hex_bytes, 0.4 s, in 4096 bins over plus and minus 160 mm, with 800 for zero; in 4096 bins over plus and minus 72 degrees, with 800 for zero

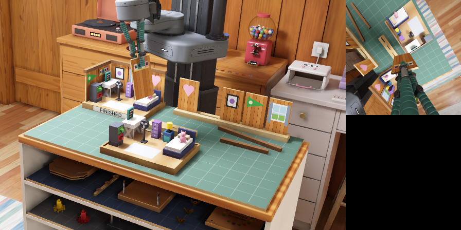R -75 429 1450, 18 98 -6, -30 0 -95, 11. Base. Camera 681, 3 38 92, 100 -7 0

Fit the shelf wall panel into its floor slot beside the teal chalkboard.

50CA719DC7FA851621F04800800800
